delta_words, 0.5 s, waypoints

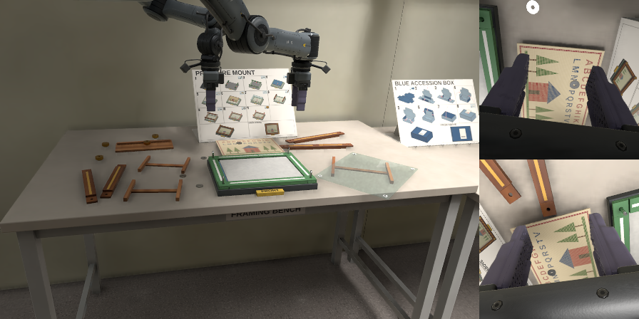R 219 306 1322, 0 100 0, 12 0 -99, 60. L -94 306 1284, 0 100 0, -12 0 99, 60. Base. Camera 485, 1 37 93, 100 -3 0

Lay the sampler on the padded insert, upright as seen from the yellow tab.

R away 1 tipaway 0 L away 1 tipaway 0 B498480543
